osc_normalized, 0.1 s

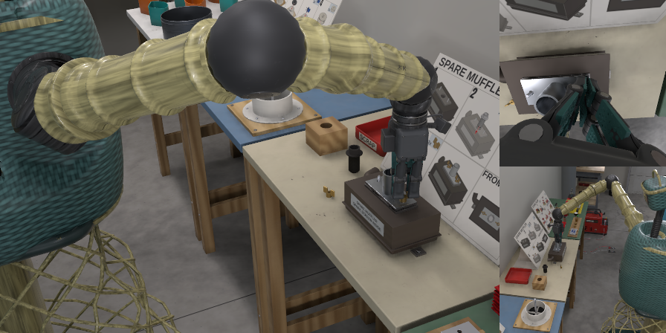R 672 -423 116, 0 0 -100, -35 -94 0, 3. Base. Camera 44 -1318 812, 28 82 -50, 93 -36 -7

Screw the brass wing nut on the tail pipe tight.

[0.000, -0.002, 0.000, 0.000, -0.003, -0.307, 1.00, 0.000, 0.000, 0.000]
